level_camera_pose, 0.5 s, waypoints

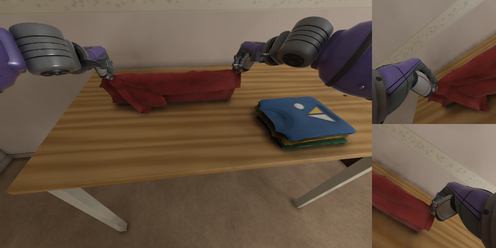R 180 225 487, -14 91 39, -14 -41 90, 0, tips 17 47 121, 21 59 125, 3 54 123, -12 52 122. L -247 224 440, -4 91 40, 10 41 -91, 0, tips 15 -46 121, 20 -60 125, 5 -60 125, -12 -54 122. Base. Head -6 45. Camera 376, 0 71 71, 100 0 0
R545556372486591539486459590000t500500500i500500500m500500500r500500500 L438556360496591540510541409000t500500500i500500500m500500500r500500500 B500500500 E500500

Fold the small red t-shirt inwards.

R546564364482587547486451586000t504530481i499475489m502492496r500501500 L440563353495587549510550414000t505470482i500525489m500511495
